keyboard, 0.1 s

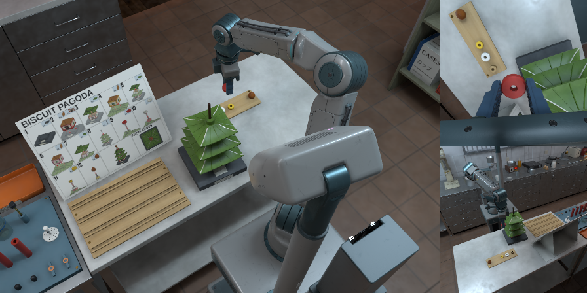R 16 956 911, 0 100 1, 21 1 -98, 35. Base. Camera 1195, -1 82 58, 100 1 0

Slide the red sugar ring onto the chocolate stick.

> a8 r20 s18 x1
